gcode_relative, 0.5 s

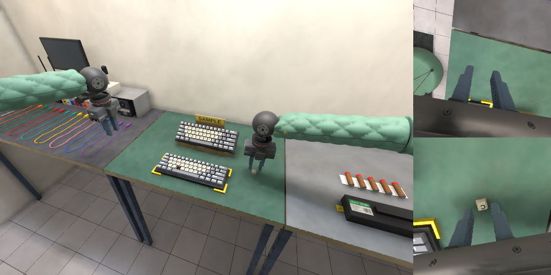R 694 -95 37, 0 0 -100, -4 -100 0, 28. L 690 500 154, 0 0 -100, 99 -16 0, 28. Camera 148 17 576, 79 13 -60, 16 -99 0

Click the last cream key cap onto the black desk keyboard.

T1 G91 G1 X0.5 Y0.4 Z-20.6
T2 G91 G1 X-0.3 Y0.5 Z0.0
